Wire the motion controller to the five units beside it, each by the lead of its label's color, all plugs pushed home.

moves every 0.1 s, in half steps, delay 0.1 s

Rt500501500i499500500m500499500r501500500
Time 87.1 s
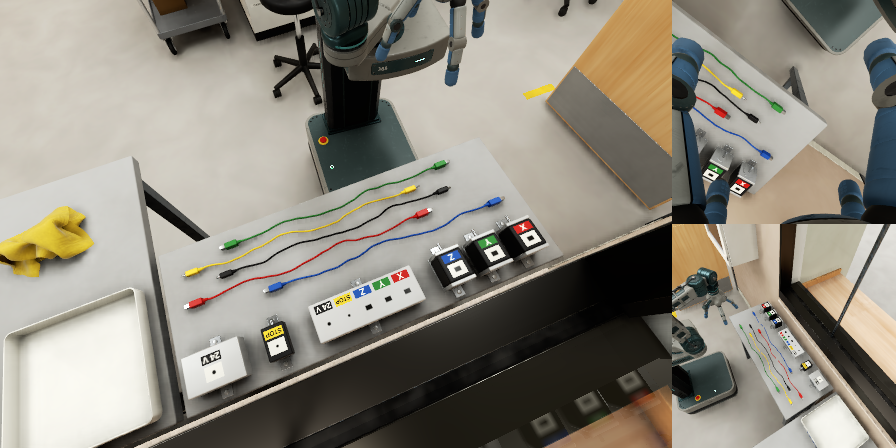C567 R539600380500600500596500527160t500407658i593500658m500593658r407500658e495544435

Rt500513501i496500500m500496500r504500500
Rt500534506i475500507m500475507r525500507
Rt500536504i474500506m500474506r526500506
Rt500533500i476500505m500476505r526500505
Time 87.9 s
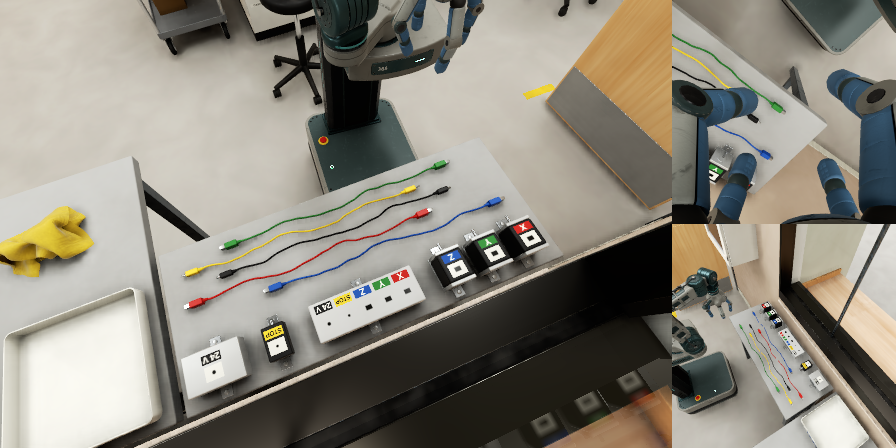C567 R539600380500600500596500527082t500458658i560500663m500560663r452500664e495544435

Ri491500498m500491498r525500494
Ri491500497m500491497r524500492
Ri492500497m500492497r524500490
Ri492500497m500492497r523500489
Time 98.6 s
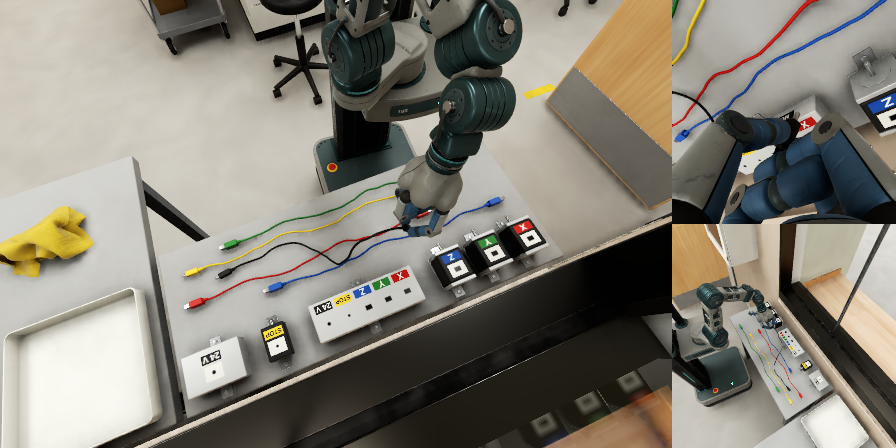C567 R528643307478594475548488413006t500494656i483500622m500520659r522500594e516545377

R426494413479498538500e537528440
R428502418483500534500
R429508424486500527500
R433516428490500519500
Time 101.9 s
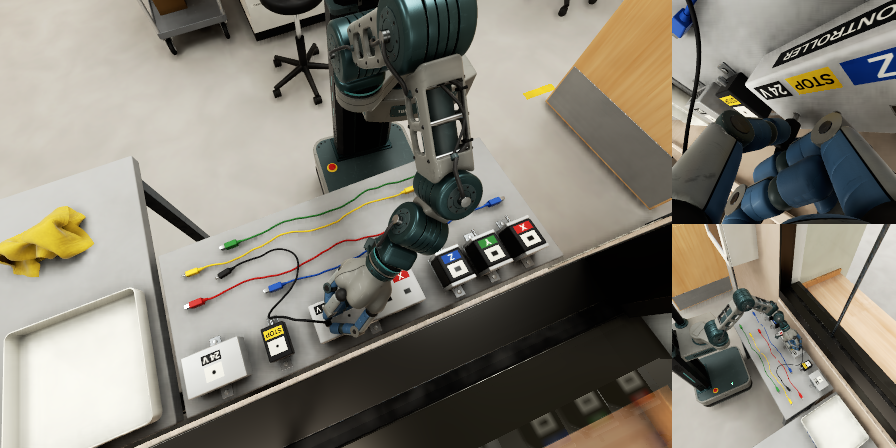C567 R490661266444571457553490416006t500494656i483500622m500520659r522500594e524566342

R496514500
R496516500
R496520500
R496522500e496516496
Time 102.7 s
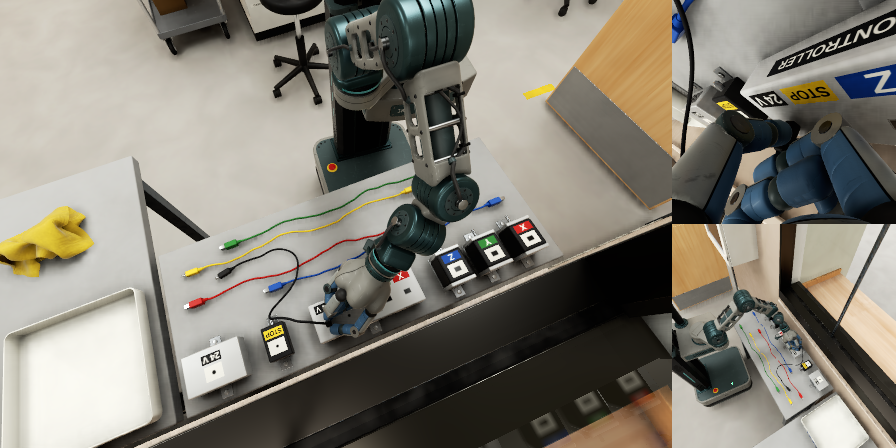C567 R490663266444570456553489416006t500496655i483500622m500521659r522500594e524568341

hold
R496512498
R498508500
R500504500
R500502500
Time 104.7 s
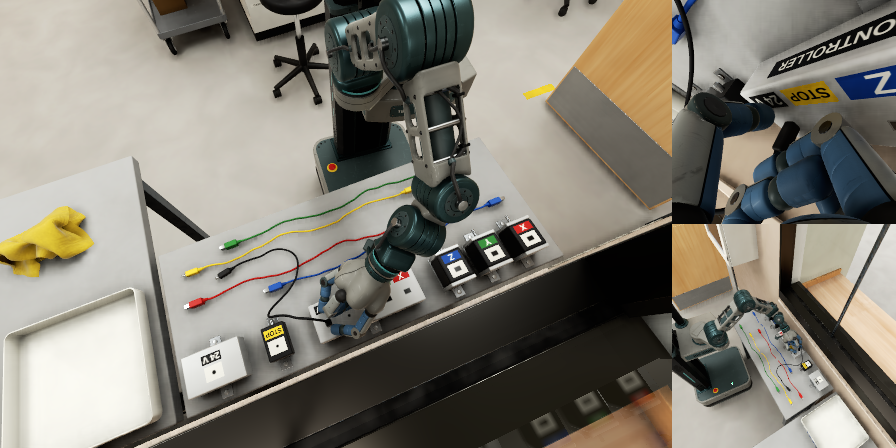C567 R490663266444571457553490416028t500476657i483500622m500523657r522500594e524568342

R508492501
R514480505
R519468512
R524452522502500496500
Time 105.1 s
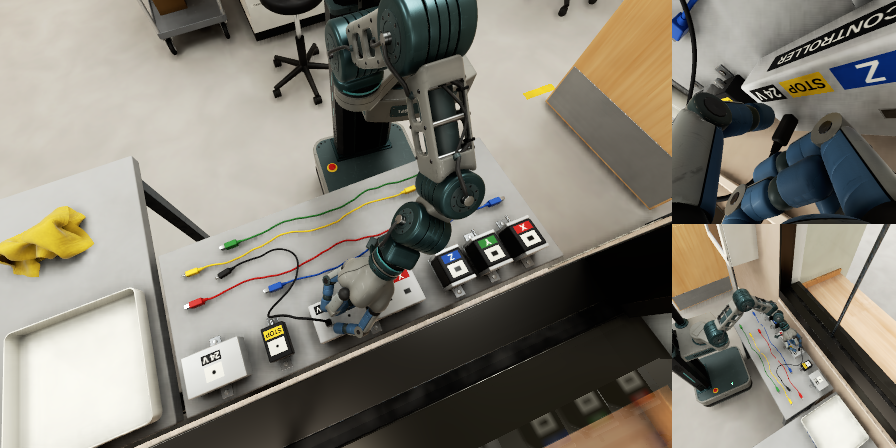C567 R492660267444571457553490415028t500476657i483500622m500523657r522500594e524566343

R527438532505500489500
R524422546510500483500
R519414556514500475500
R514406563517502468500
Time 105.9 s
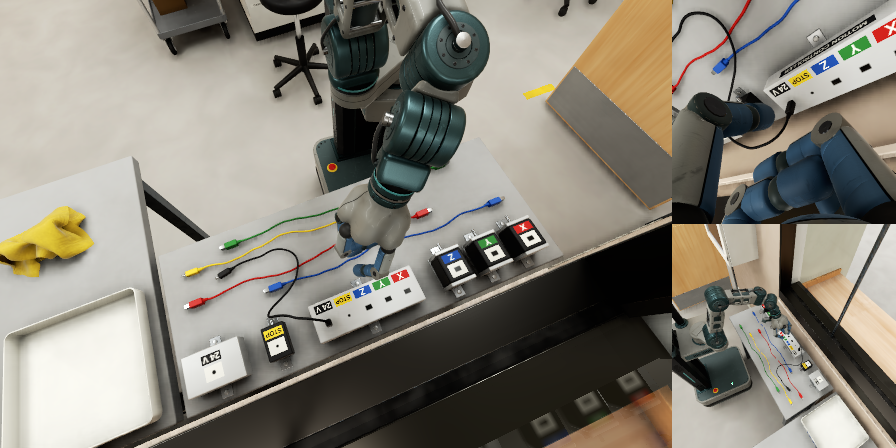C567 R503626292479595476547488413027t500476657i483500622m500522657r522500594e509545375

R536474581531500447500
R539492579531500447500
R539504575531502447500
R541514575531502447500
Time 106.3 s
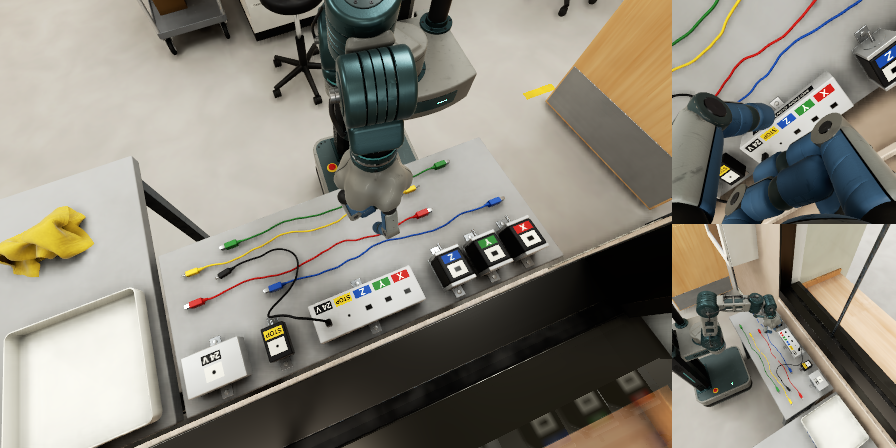C567 R513624308514599496542490410027t500476657i483500622m500522657r522500594e500545380

R544524582533500445500
R546536586535500445500
R544554580532502451500
R539574571526502459500
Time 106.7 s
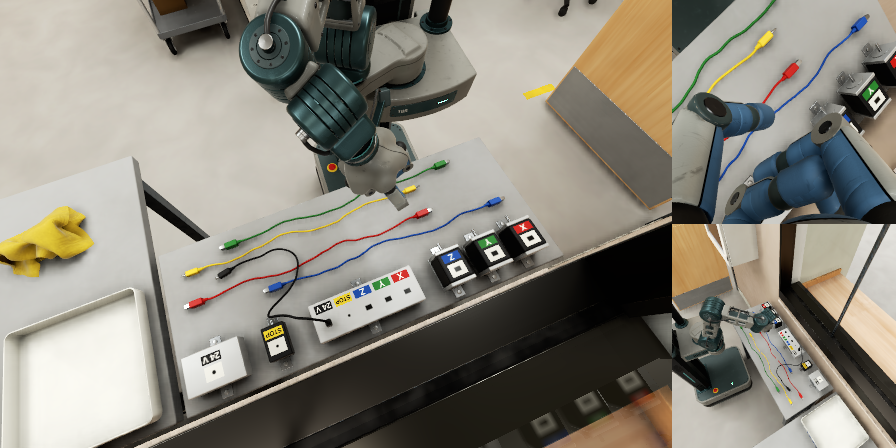C567 R522629324544589514539495408027t500476657i483500622m500522657r522500594e495547376

R532592561519500468500e461530467
R525602552514500477500
R518604545508500483500
R515598537507500489500
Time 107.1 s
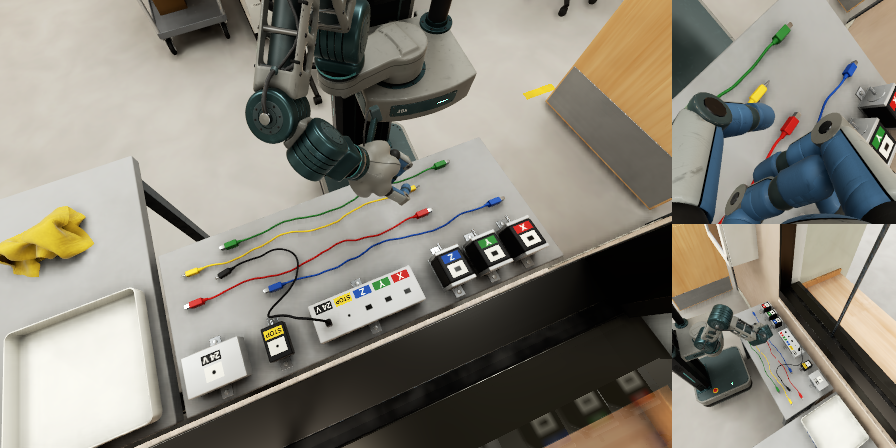C567 R529651337563574525538499408027t500476657i483500622m500522657r522500594e486555366

R511580527505500493500
R506560518
R503538508500502498500
R502520502
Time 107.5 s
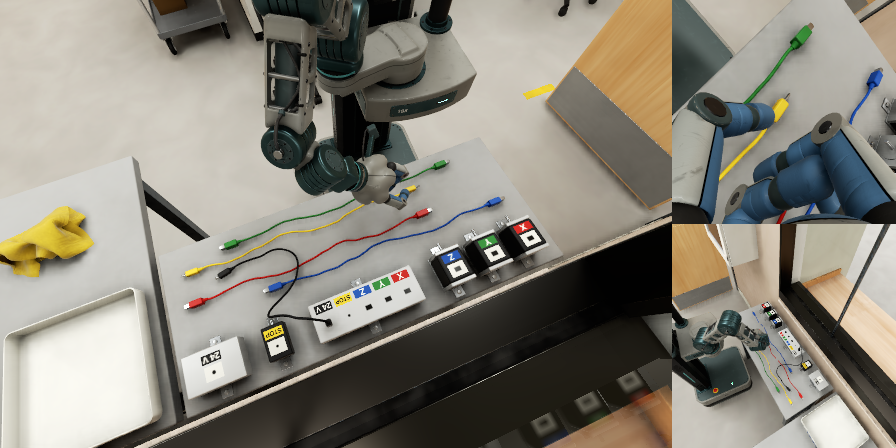C567 R531664341565571527538500408027t500476657i483500622m500522657r522500594e484560360

R500508498
R500502500500500502500
R500500500
hold
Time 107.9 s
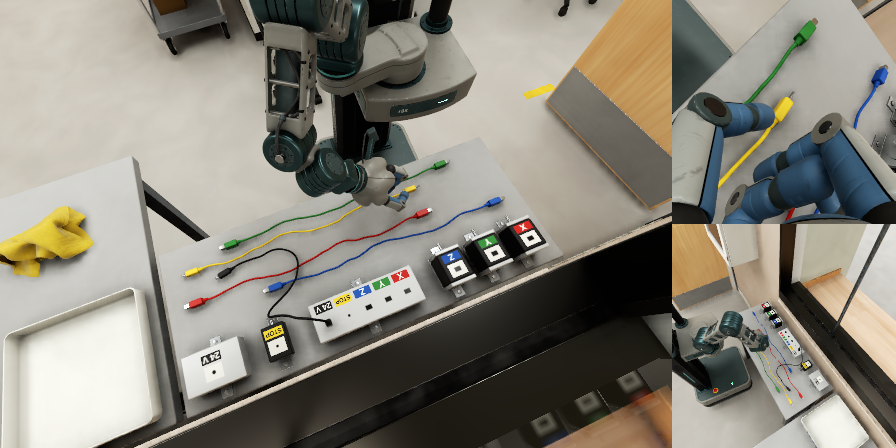C567 R531666341565571527538500407027t500476657i483500622m500522657r522500594e484562359

R502500500
R508506503
R515514507
R521520510500502500500
R523524510
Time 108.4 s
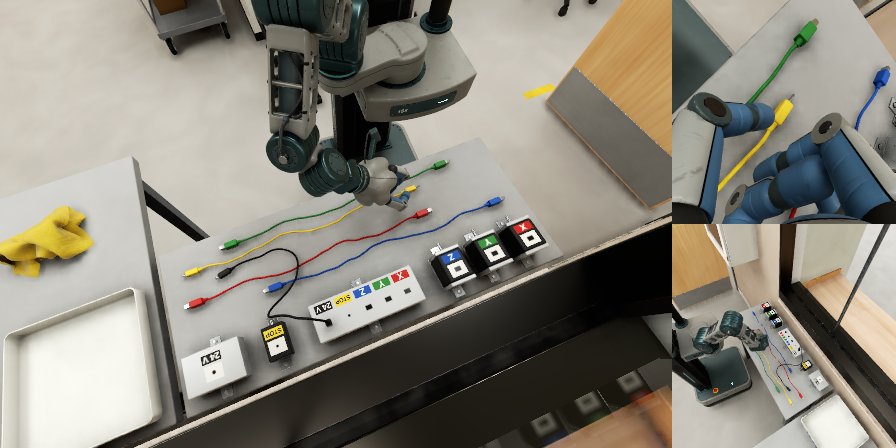C567 R533668342565571527538500407027t500476657i483500622m500522657r522500594e485563357

R521524510
R519522508
R514518505
R508516503
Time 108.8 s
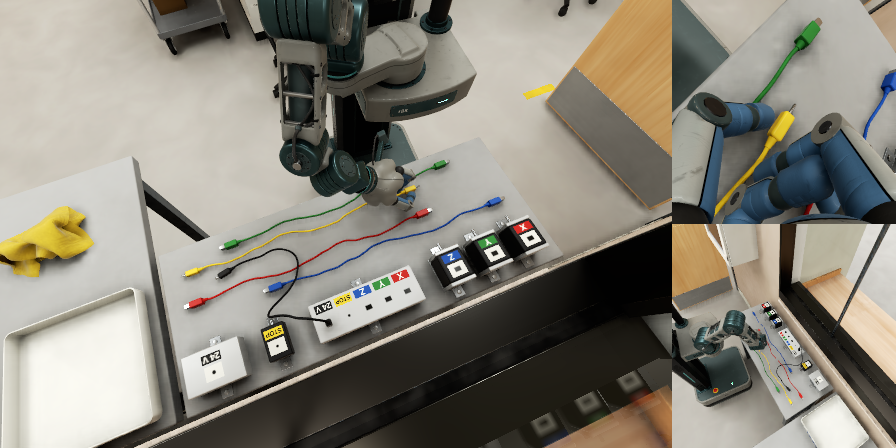C567 R538672344566571526537500407027t500476657i483500622m500522657r522500594e487565354

R502510502
R500506500
hold
hold
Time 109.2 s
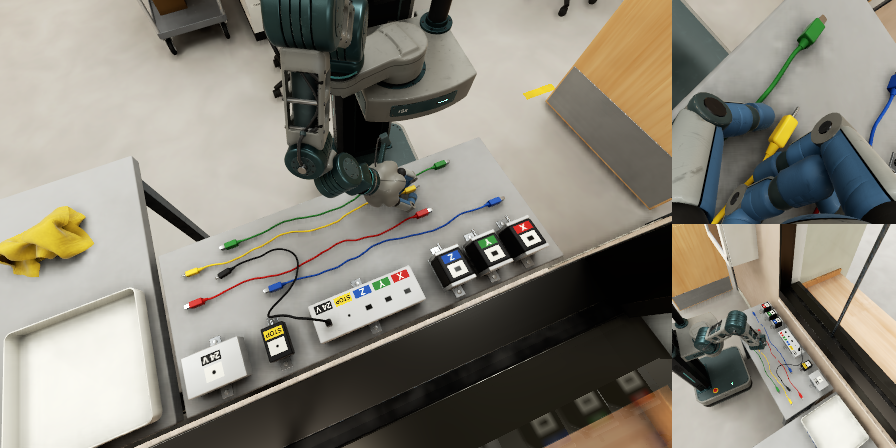C567 R538674344566571526537500407027t500476657i483500622m500522657r522500594e487566353

Rm500492500
Rt500517498m500487496
Rm500489497
Rm500493497
Rm500494497
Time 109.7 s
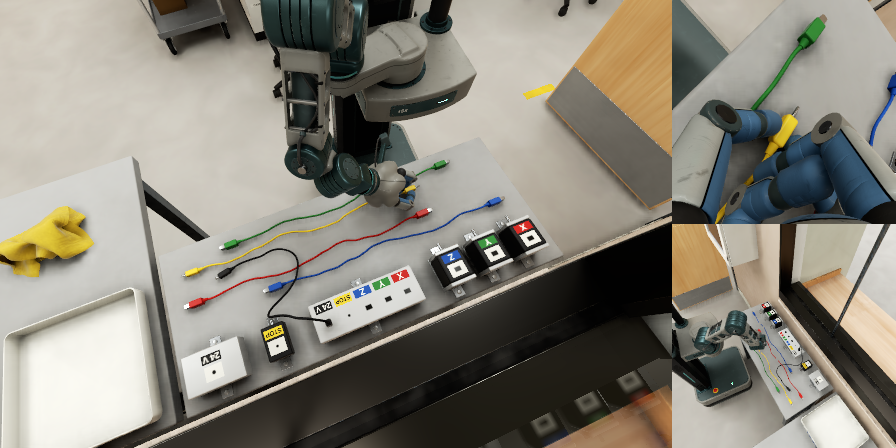C567 R538674345566571526537500407009t500487657i483500622m500515656r522500594e487566353

Rm500492496
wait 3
Rt500521488m500482489
Rt500522487
hold
Rt500518489m500479488
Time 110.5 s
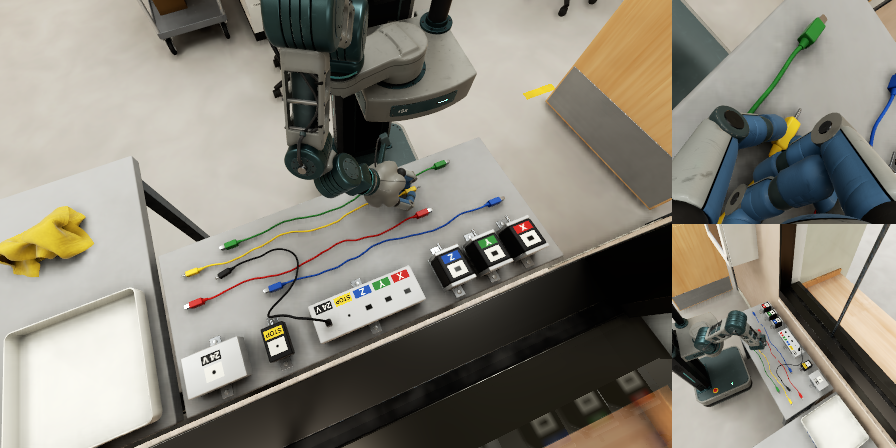C567 R538674344566571526537500407007t500491656i483500622m500517657r522500594e487566353

Rt500517490
Rt500516490m500477487
hold
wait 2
R500494500
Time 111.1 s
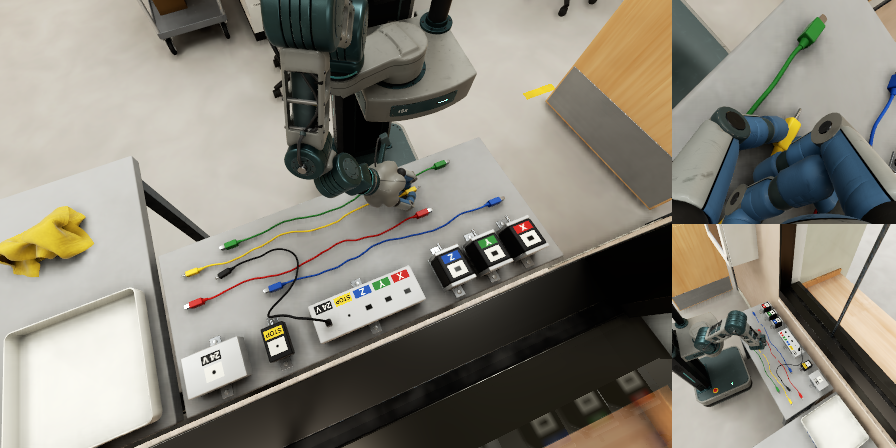C567 R538674344566571526537500407007t500492656i483500622m500517657r522500594e487566353

R500488500
R502478500
R500470500
R500468500
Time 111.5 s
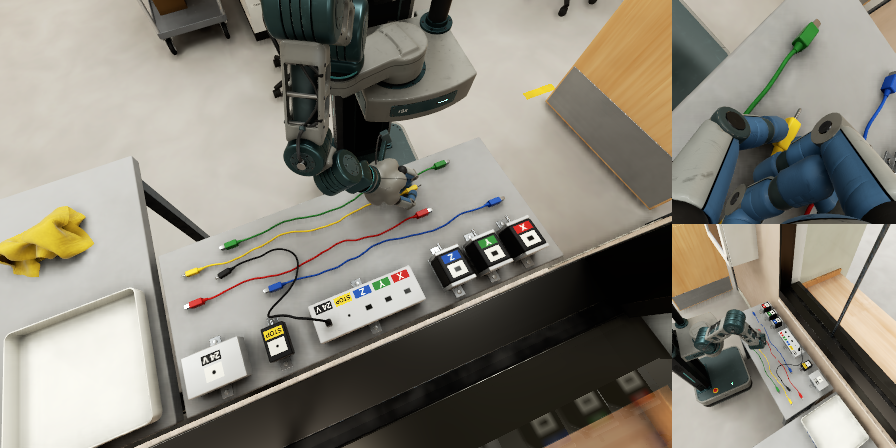C567 R538671344566571526537500407007t500492656i483500622m500518657r522500594e488564355

R500468502
R502474500
R500482500
R500492500
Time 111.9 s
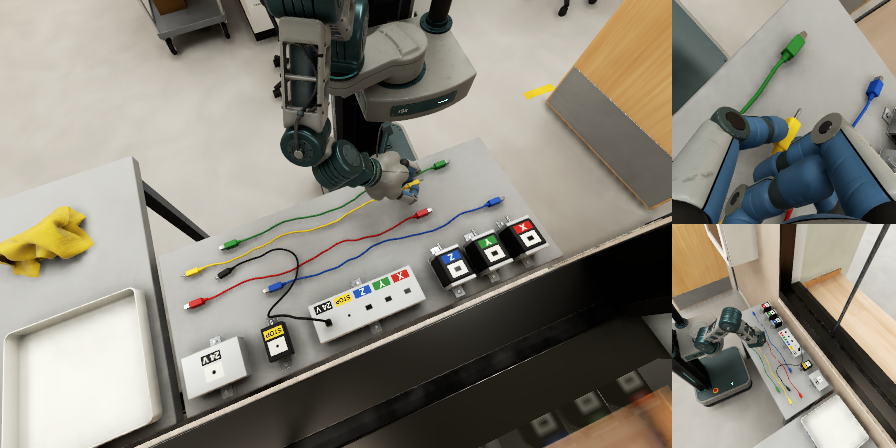C567 R538665344565571526537500407007t500492656i483500622m500518657r522500594e488559359

hold
hold
R500492496497500506500
R497482490491500515500
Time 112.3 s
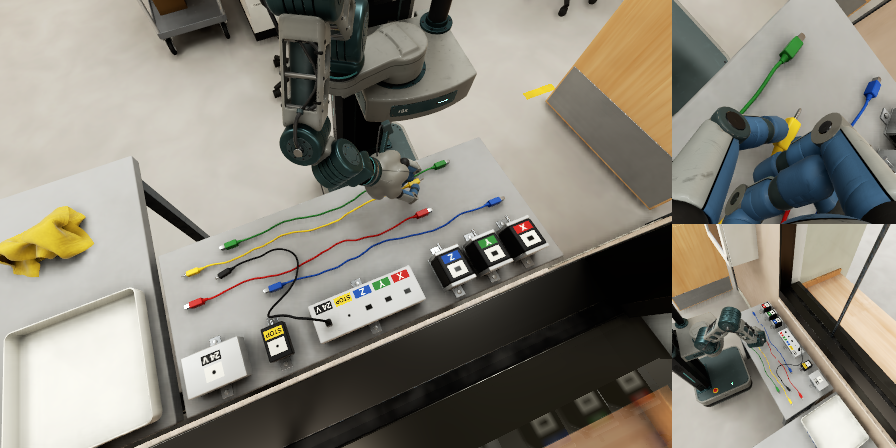C567 R538664344565571526537500407007t500492656i483500622m500518657r522500594e488559359

R495468484482498528500
R492456477474496541500
R489444467467496553500
R484438457462496562500
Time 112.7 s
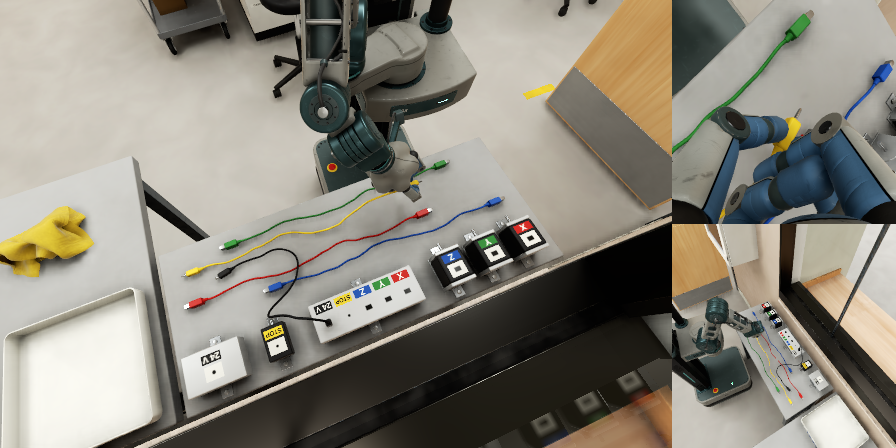C567 R536656339542590512540494408007t500492656i483500622m500518657r522500594e498546378

R479442444462496564500
R471452430464496562500
R464464415467496559500
R459472403469496557500
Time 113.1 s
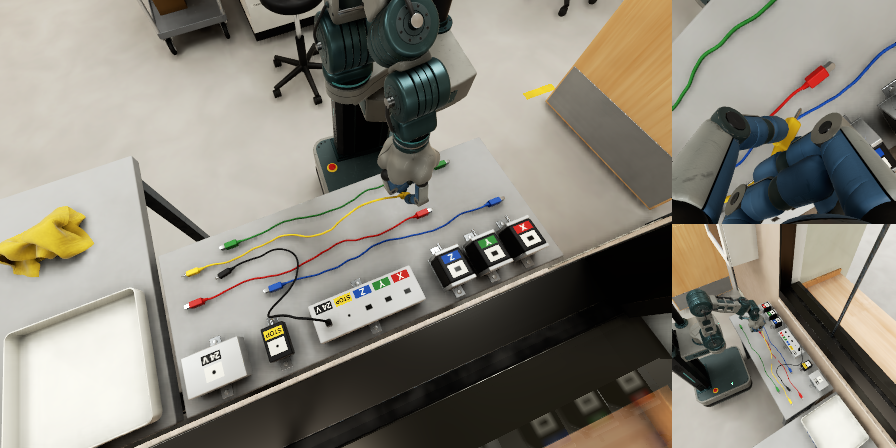C567 R528646324500599487546489412007t500492656i483500622m500518657r523500594e505543389

R454478396471496555500
R452482394473496555500
R450488394475496553500e567522423
R450494396476498548500
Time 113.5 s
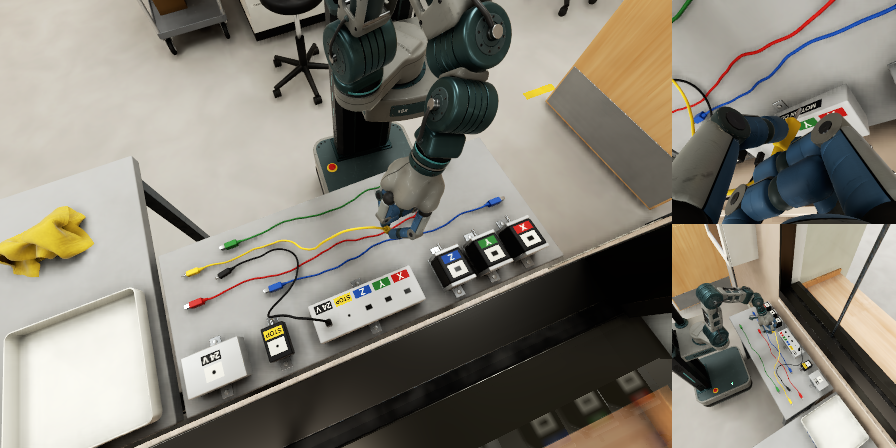C567 R518642302465589469553491415007t500492656i483500622m500518657r523500594e518545375

R449504402480498540500
R451512408483498532500
R454524416488498521500
R455532424493498515500
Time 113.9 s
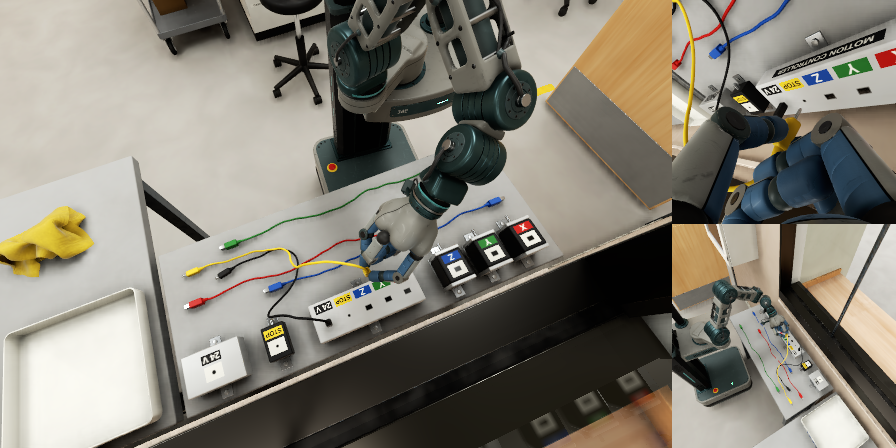C567 R507643282448575459555494417007t500492656i483500622m500518657r523500594e527552359

R464536433495500511500
R473538446
R483538463496498504500
R490534477498498502500
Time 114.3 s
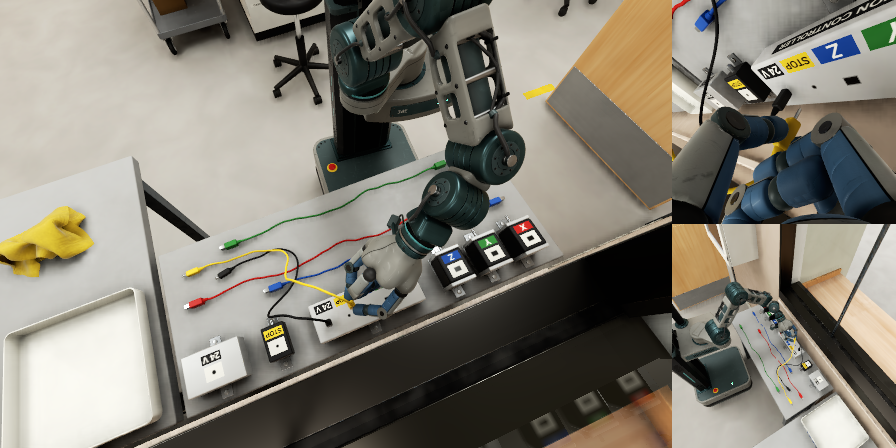C567 R501651271444571458555494417007t500492656i483500622m500518657r523500594e529559348

R497526488
R500516496
hold
R500502500
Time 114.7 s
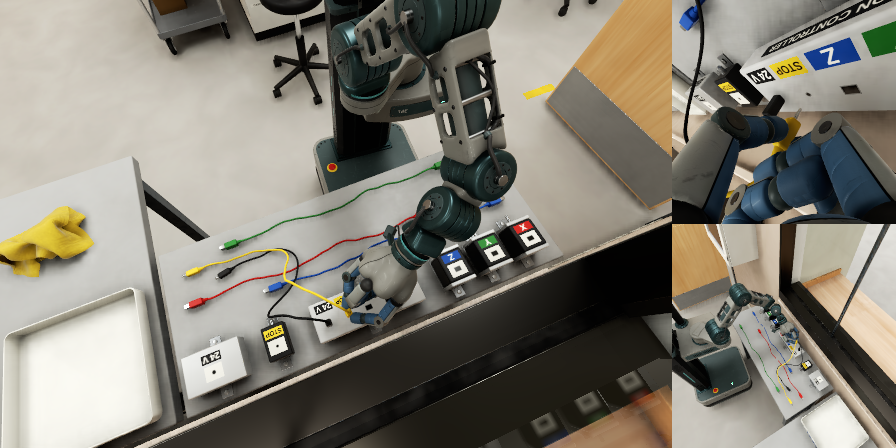C567 R501654269444571457556494417007t500492656i483500622m500518657r523500594e530561346

R500502500
hold
hold
hold
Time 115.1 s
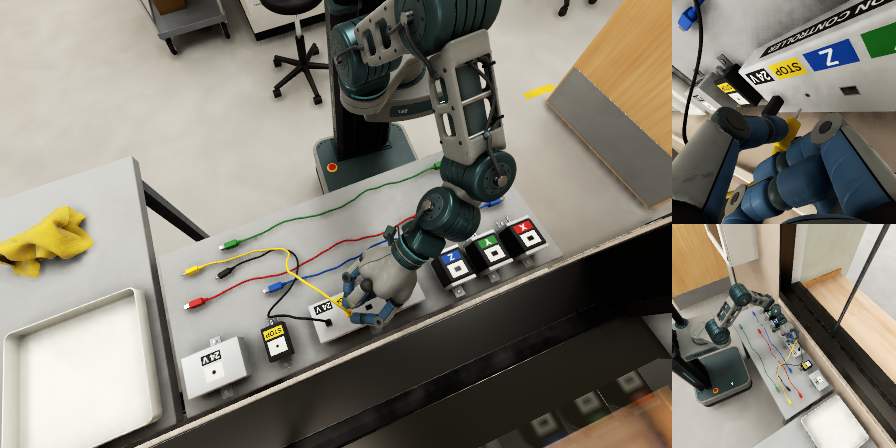C567 R501654269444571457556494417007t500492656i483500622m500518657r523500594e530562346

hold
hold
hold
R500506500498502500500
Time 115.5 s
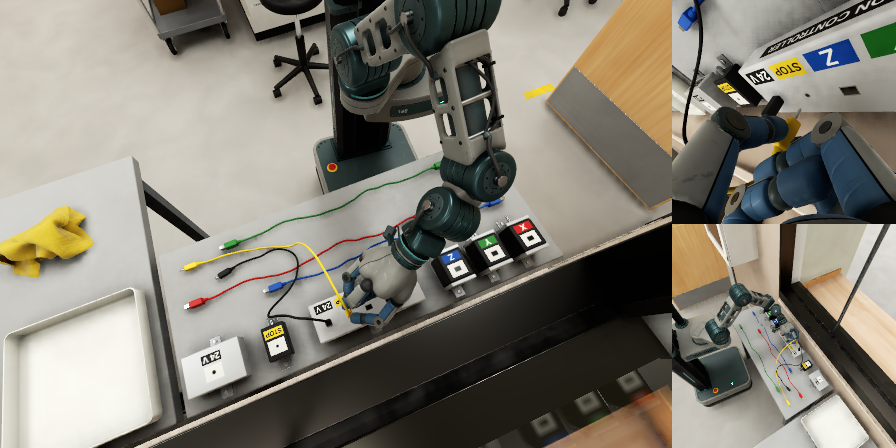C567 R501654269444571457556494417007t500492656i483500622m500518657r523500594e530562346

R500512500
R502516500500502500500
R500512500500504500500
R500508500
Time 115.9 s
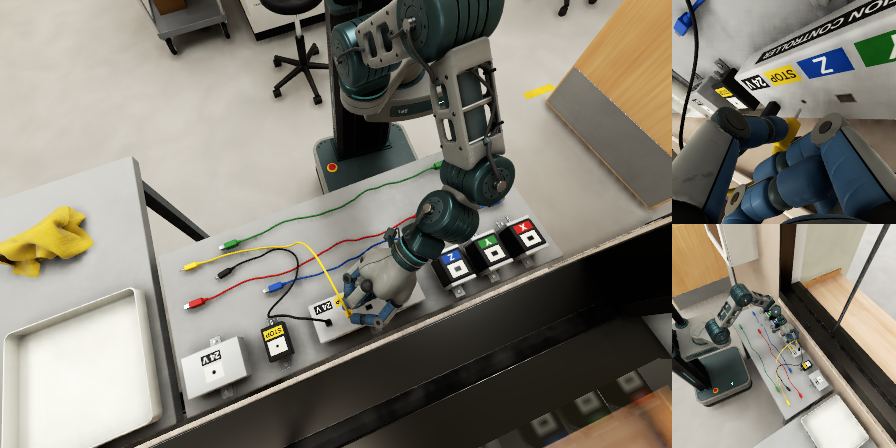C567 R501657269443571458555494416007t500492656i483500622m500518657r523500594e531563345

R500506500
R500508500
R500512500
hold
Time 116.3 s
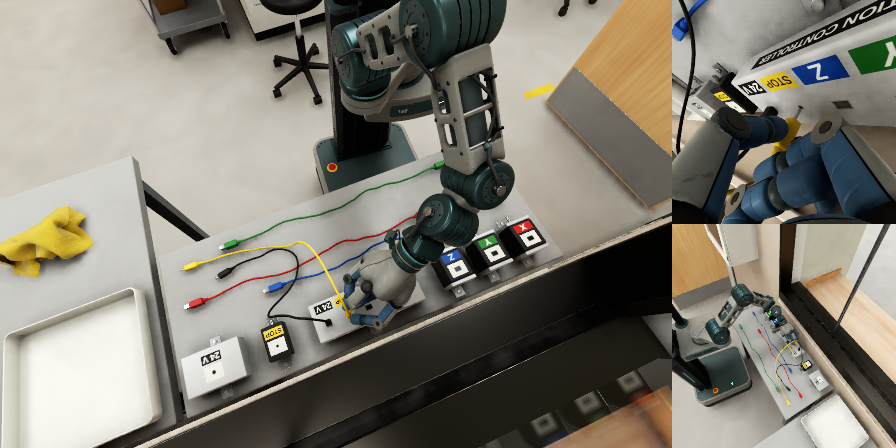C567 R501659269443570458554494416007t500492656i483500622m500518657r523500594e532564343

hold
hold
R498506500
R498510500
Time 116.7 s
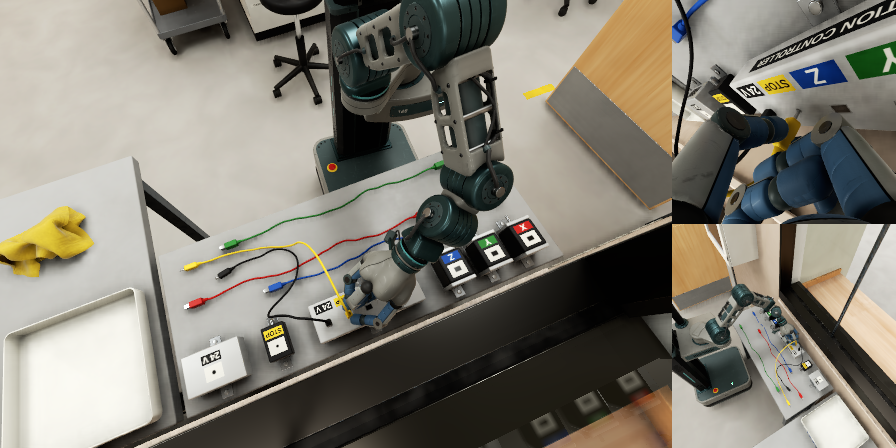C567 R501659269443570458554494416007t500492656i483500622m500518657r523500594e532565343

R498514500
R498516498500500500500
R498514498
R496516498
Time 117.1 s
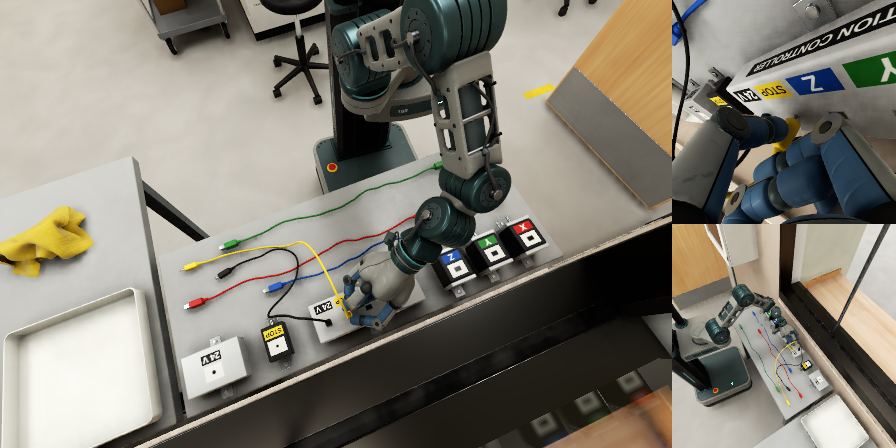C567 R501661269443570458554493416006t500492656i483500622m500518657r523500594e532565342

R496520498
R494522499
R494522499
R494522497
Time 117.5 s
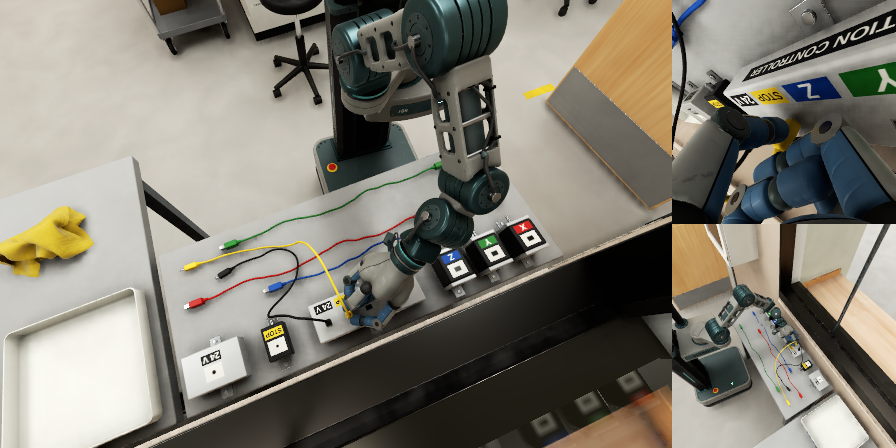C567 R501662269443570457554493416006t500493655i483500622m500518657r523500594e532566341

R494522497502500500500
hold
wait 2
R498512496
R498508498
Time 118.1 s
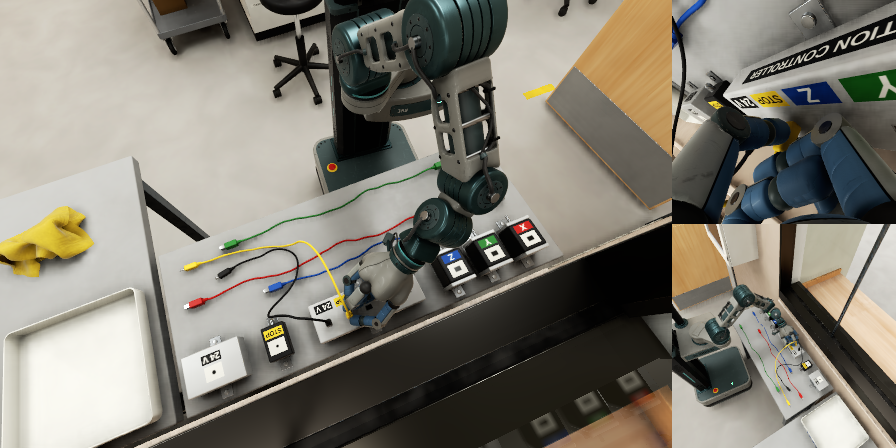C567 R500663269442569457554492416006t500494654i483500622m500519657r523500594e533567341

R500506500
R500504500
hold
hold
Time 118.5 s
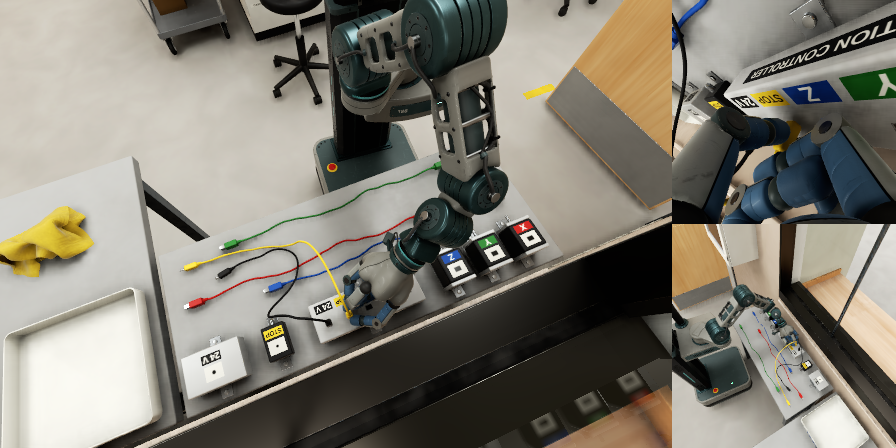C567 R501663269442570457554493416006t500494654i483500622m500519658r523500594e532566342

Rt500482504m500501500
Rt500485500m500502499
Rt500488498m500503500
R498500500t500483501m500503500
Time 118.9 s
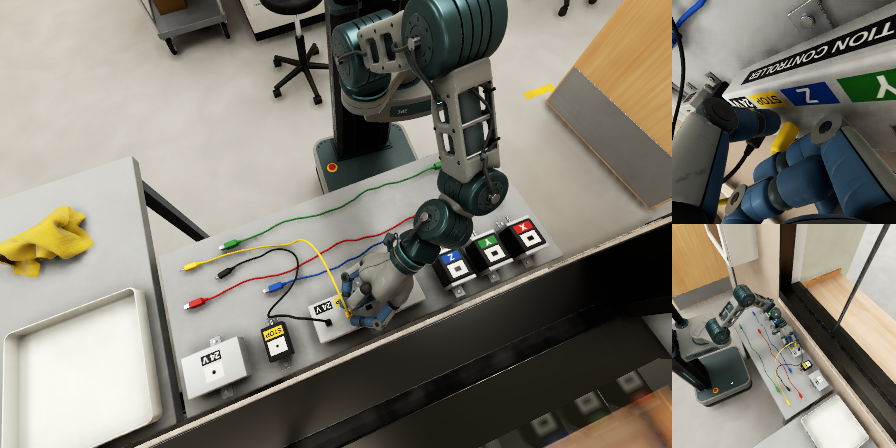C567 R501663269443570458554493416022t500480655i483500622m500521657r523500594e532567341

Rt500489503m500501500
Rt500496504m500499500
Rt500505501m500498500
Rt500507500
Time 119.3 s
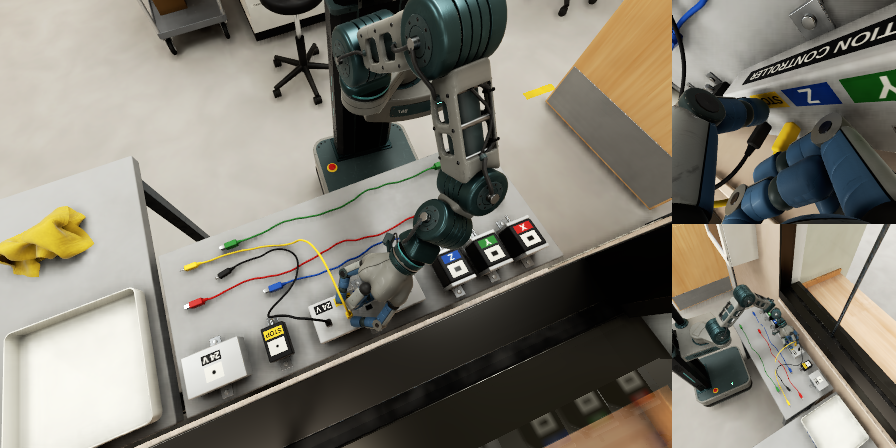C567 R500663269443570458554493416030t500472658i483500622m500521657r523500594e532567341

hold
hold
hold
R504496500
R508492501
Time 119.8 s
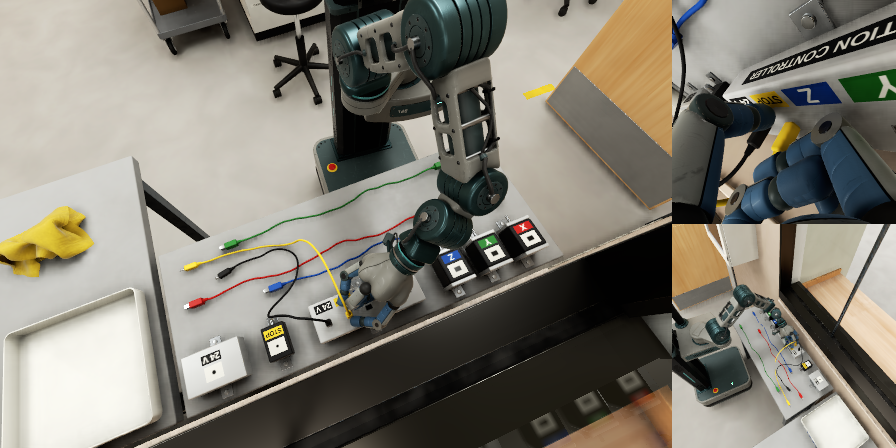C567 R500663269443570458554493416025t500477658i483500622m500521657r523500594e532567341

R514482505
R517472510t500501500
R520458518496506496500
R516446525491514493500e494470539
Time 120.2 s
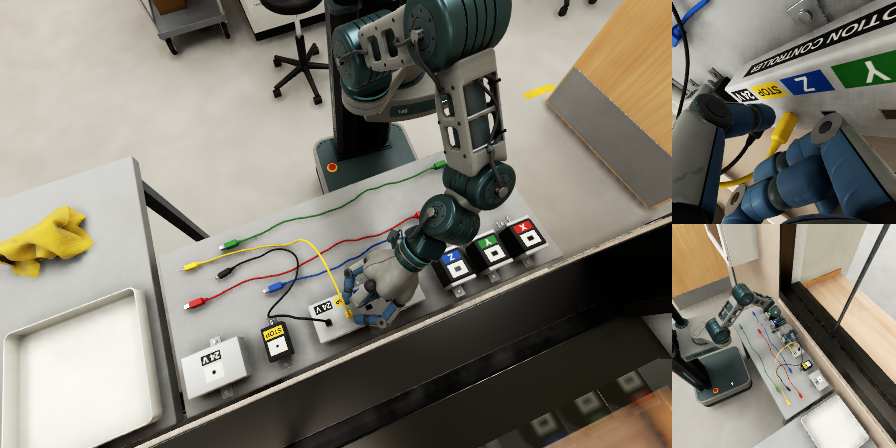C567 R503660270443570458554493416024t500477658i483500622m500520657r523500594e533564343

R505434530483524488500
R489426535476534482500
R476420540470544477500
R466416541463554473500
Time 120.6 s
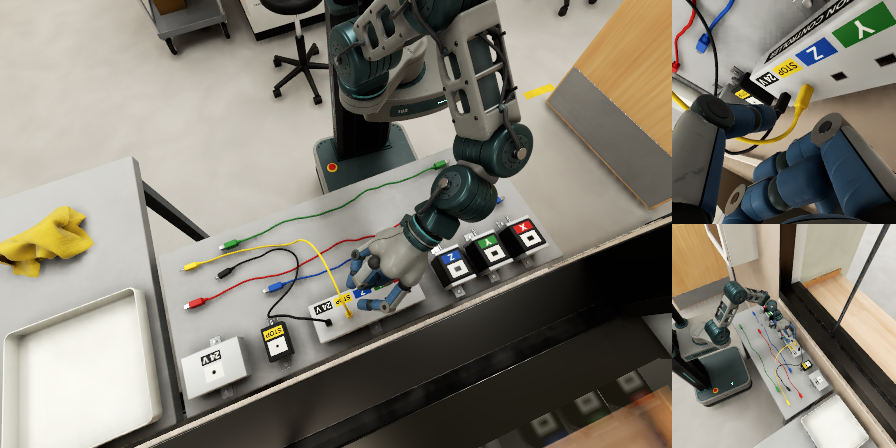C567 R504644277442570459535475409024t500478658i483500622m500520657r523500594e528554356

R462418540459558472500
R463422538457558472500
R463436532457558472500
R466452523459558472500
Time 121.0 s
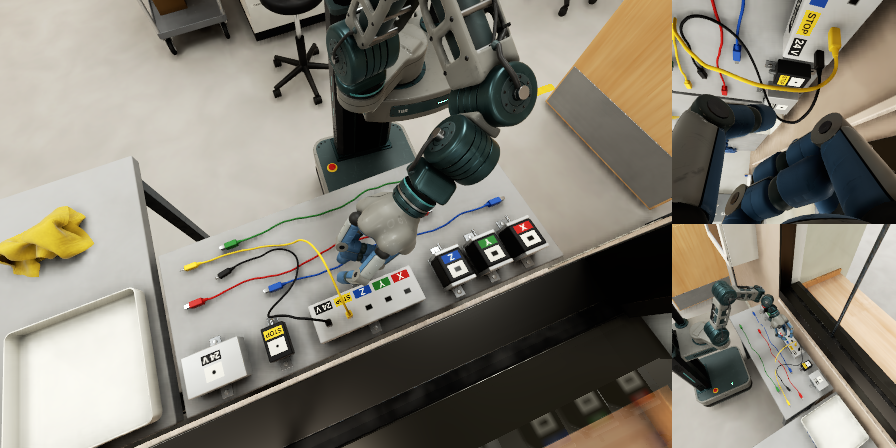C567 R496627286441571462489446417024t500478658i483500622m500520657r523500594e521548367

R469474511459558474500
R472490501457558474500
R472500497455558474500
R473504494456558476500
